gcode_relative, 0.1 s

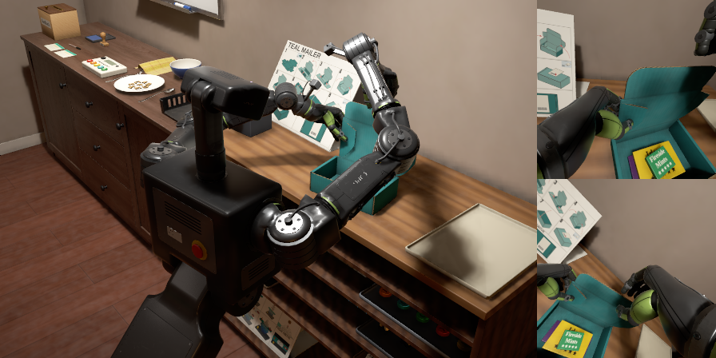R 604 -36 281, 13 0 -99, 99 4 13, 25, tips 16 26 124, 21 65 125, 4 67 125, -12 67 122, -28 69 109. L 610 55 137, 3 -71 -71, -100 -5 0, 1, tips 15 -42 123, 21 -58 125, 5 -58 124, -12 -58 121, -27 -57 109. Base. Camera -675 -811 878, 64 59 -50, 67 -74 -1

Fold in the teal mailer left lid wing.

T1 G91 G1 X0.0 Y0.0 Z0.0 A0.0 B0.0 C0.0 S24.2
T1 M100 (thumb) -0.8 1.1 -0.2
T2 G91 G1 X0.0 Y0.0 Z0.0 A0.0 B0.0 C0.0 S0.0
T2 M100 (thumb) 0.5 -3.0 -1.5
T2 M100 (index) -0.2 2.0 -0.9
T2 M100 (middle) 0.0 1.1 -0.5
